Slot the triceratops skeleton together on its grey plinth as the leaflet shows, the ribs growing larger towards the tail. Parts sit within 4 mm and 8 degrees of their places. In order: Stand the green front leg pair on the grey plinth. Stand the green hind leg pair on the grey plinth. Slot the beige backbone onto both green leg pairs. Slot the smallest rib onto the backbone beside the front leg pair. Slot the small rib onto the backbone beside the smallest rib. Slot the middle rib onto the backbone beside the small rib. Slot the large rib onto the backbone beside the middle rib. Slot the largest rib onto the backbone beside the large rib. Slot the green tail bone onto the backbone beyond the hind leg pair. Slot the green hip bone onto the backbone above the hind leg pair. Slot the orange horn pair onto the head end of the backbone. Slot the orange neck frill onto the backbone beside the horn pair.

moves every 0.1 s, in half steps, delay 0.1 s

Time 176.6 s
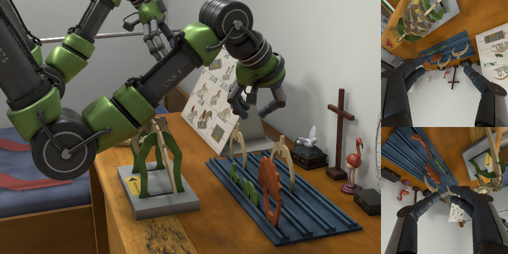C519 R527584518496584555402486515015t500485644i512517645m488517645e441578463 L482569604536586463542520589077t500547646i512454647m488453647e403580574

R504532614503480492500t500496502i500502501m500502501 Lt500501500
R502524588502484495500 L498496501
R502516564502490495500t500496501m500502501
R501508535503494496500 L499498498500500500500
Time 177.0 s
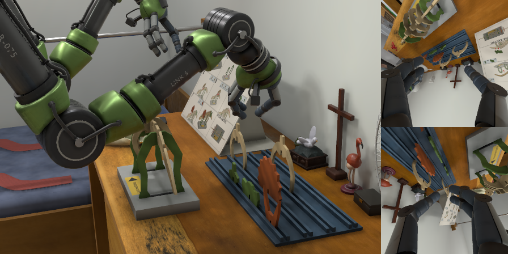C519 R528590537492583555401489503018t500482645i512517646m488518646e443576470 L482567607535586462546520586079t500549646i512452647m488452647e406578578

hold
R499500503
L496498497
hold
hold
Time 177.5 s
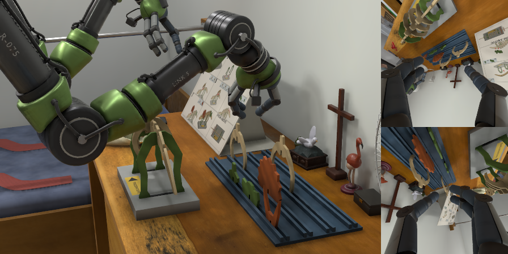C519 R528591541492583556400490501020t500481645i512518646m488518646e444575471 L482567607534586462546520586079t500549646i512452647m488452647e406578578

hold
hold
R499498494 L500500496
L499500494
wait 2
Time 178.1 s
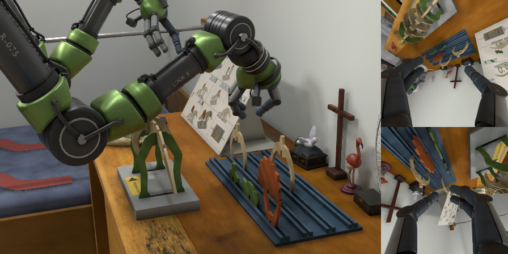C519 R528591540493583556400490501020t500481645i512518646m488518646e444575471 L483568606534586461546520586079t500549646i512452647m488452647e406578578

hold
L497498499
hold
R497504499 L497502499
R497516499e504516503 L497516499e503516501
R497532499e504532503 L498532496e503534501
R499542498e505544502 L498542496e505544502
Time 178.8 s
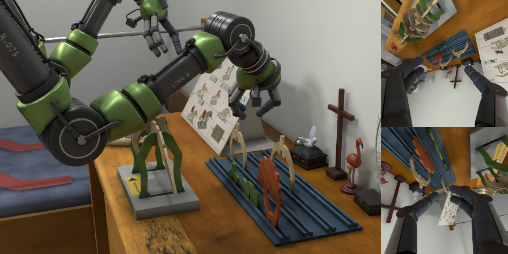C519 R528592540493583556400490501020t500481645i512518646m488518646e444576471 L482568606534586462546520586079t500549646i512452647m488452647e406579578

R499536498e505538502 L499536498e505540502
R499522498
hold
L496500497
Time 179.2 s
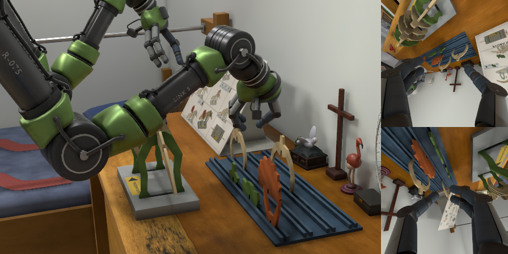C519 R528598540492583556401490501020t500481645i512518646m488518646e444583471 L483575606534586461546520586079t500549646i512452647m488452647e406585578

hold
hold
hold
hold
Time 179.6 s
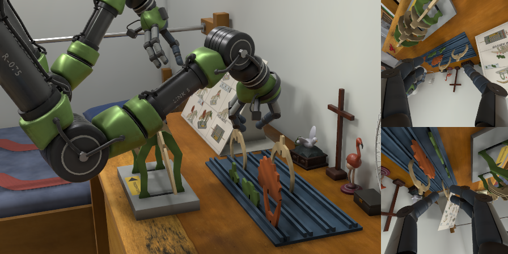C519 R528598540493583556400490501020t500481645i512518646m488518646e444583471 L482575606535586462546520586079t500549646i512452647m488452647e406586578

R499504516500496500500
R500512538499492498500
R503520570501488497500
R505528598502484495500
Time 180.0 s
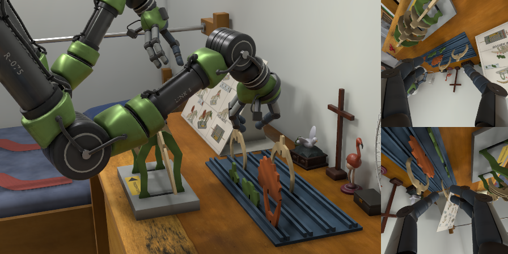C519 R528600546491583555400491498020t500481645i512518646m488518646e445581473 L482575606534586462546520586079t500549646i512452647m488452647e406586578

R504532623504480494500
R502534639505476491500
R497532646506476490500
R493532643506476490500
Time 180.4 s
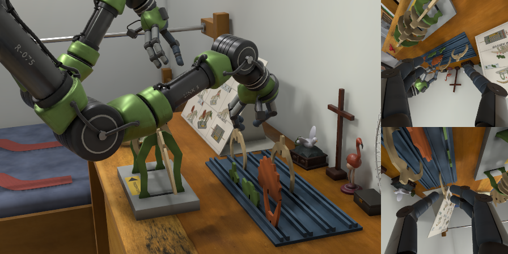C519 R529605565487582555401494486020t500481645i512518646m488518646e449577480 L482575606534586462546520586079t500549646i512452647m488452647e406586578

R489530625505480493500
R487530602505484493500
R490532571504490494500
R491532546503494496500
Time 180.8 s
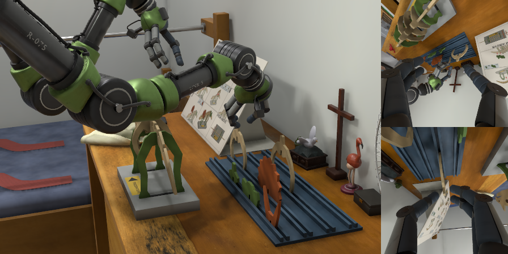C519 R527611586484582556403498474020t500481645i512518646m488518646e454569492 L482575606534586462546520586079t500549646i512452647m488452647e406586578

R495522522
hold
R497502499502500499500
hold
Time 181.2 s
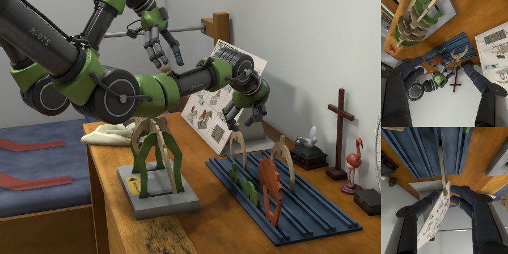C519 R527615591484581556404499473020t500481645i512518646m488518646e455566495 L482575606534586462546520586079t500549646i512452647m488452647e406586578

hold
hold
hold
R498510496
R497522495501500497500t500504500i500496500m500496500
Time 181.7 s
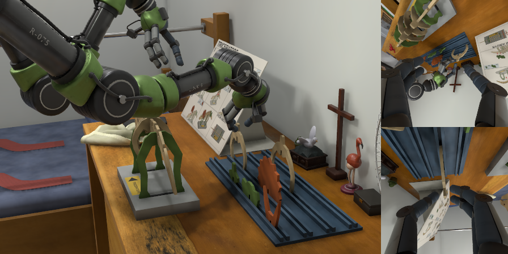C519 R527615591484581556404500473020t500481645i512518646m488518646e455566495 L482575606534586461546520586079t500549646i512452647m488452647e406586578

R497532495t500505498i500496499m500496499
R497536495t500502500i500498500m500497500
R498534496500500500500t500506498i500495499m500495499
R499532498t500513495i500490496m500490496
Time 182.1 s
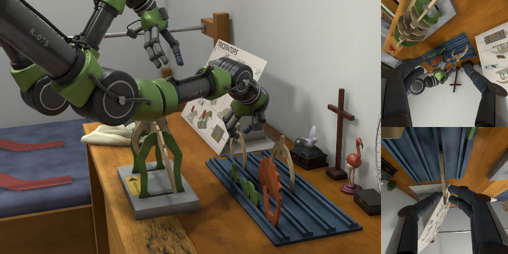C519 R527621590484581557404501473013t500484645i512515646m488515646e455567495 L482575606534586461546520586079t500549646i512452647m488452647e406586578

R498520496t500502500i500498500m500498500
R498510496t500495503i500503502m500504502
Rt500493503i500505502m500505502
Rt500500502i500499501m500498501
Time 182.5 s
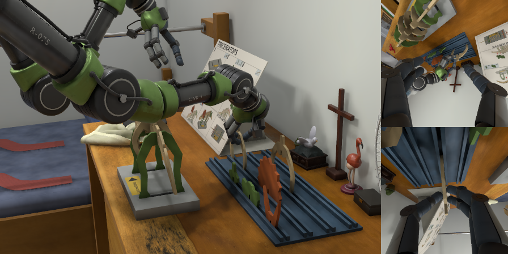C519 R527624590484581556404500473009t500487645i512513646m488513646e455566495 L482575606534586461546520586079t500549646i512452647m488452647e406586578

Rt500504500i500496500m500495500
Rt500505500i500495500
Rt500506500i500495500m500494500
Rt500501500i500495500m500497500
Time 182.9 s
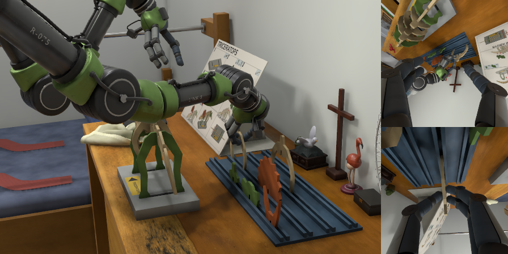C519 R527624590484581556404500473004t500489646i512510647m488510647e455566496 L482575606534586461546520586079t500549646i512452647m488452647e406586578

Rt500505497i500496498m500496498
Rt500514492i500490495m500489494
Rt500523487i500484491m500483491
Rt500524487i500482491m500481491
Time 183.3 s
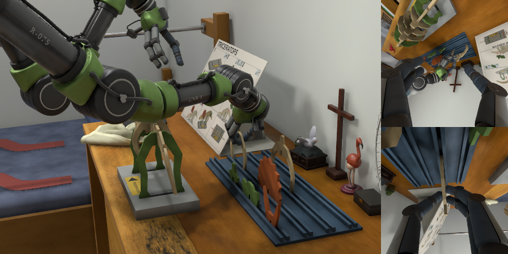C519 R527624590484581556404500473000t500491645i512508646m488508646e455566495 L482575606534586461546520586079t500549646i512452647m488452647e406586578

Rm500482491
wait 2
R499482498
R498464496
R498442492498504501500
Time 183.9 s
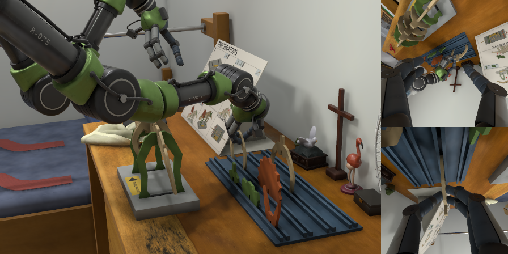C519 R527623590484581556404500473000t500491644i512508646m488508646e455566496 L482575606534586461546520586079t500549646i512452647m488452647e406586578

R499424485496510502500
R501402470493522503500
R504384454488534503500
R505374437487550504500
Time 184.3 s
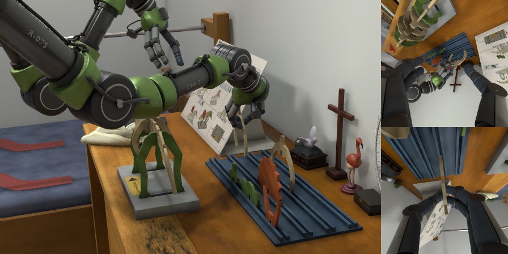C519 R527610587488582555402499480000t500491644i512508646m488508646e454568494 L482575606534586461546520586079t500549646i512452647m488452647e406586578

R509374427488560503500
R509384427493562499500
R509400431496558497500
R504424445499548498500
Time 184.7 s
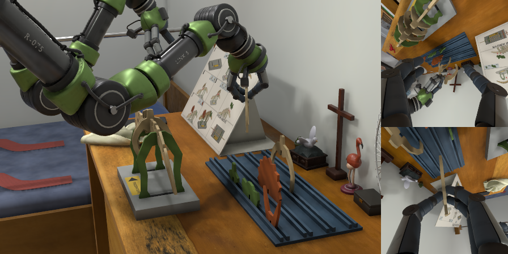C519 R529590576505585552401498513000t500491644i512508646m488508646e451571493 L482575606534586461546520586079t500549646i512452647m488452647e406586578

R502444459499536498500
R501468475
hold
R499494494500502500500
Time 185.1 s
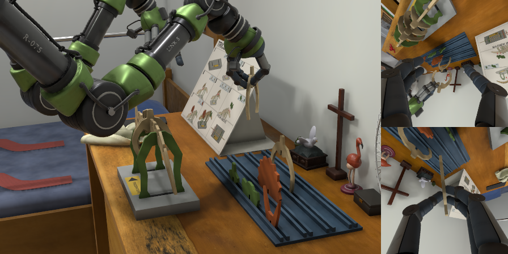C519 R530581570516586549405499532000t500491644i512508646m488508646e450571493 L482575606534586461546520586079t500549646i512452647m488452647e406586578

hold
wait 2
B498502500
B490508500
B480516500
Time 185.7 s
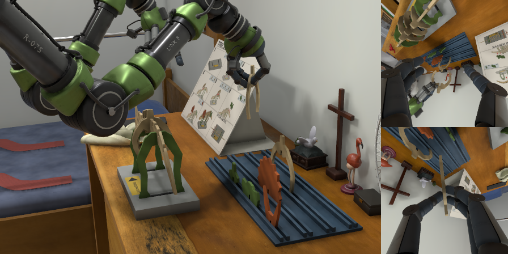C519 R530581570516586549405499532000t500491644i512508646m488508646e449571493 L482575606534586462546520586079t500549646i512452647m488452647e405586578

B470524500
B462531500
Rt500521488i500482491m500481490 B455537500
B452540500
